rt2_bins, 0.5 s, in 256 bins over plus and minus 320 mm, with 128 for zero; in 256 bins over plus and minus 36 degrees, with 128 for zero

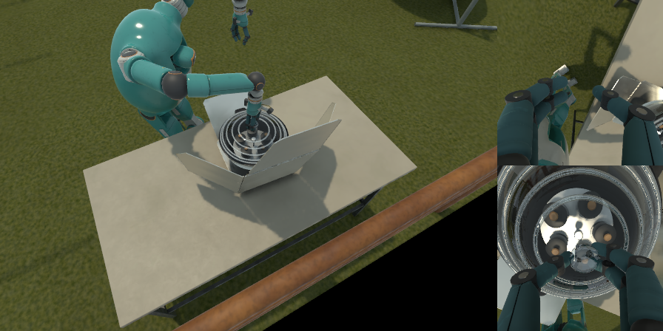R 550 -258 239, 0 -7 -100, -22 -97 7, 20, tips 0 -17 144, 12 22 145, -12 18 146. L 380 216 323, 0 1 -100, 82 -57 -1, 33, tips 0 26 145, 12 -24 146, -12 -25 147. Base. Camera 700 -1037 1185, -11 51 -85, 98 22 0

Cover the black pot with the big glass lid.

0 128 128 135 128 128 128 146 128 123 129 128 131 128 128 132 128 128 128 128 128 128 128 187 128 128 128 128 128 128 128 128 128 128 128 128
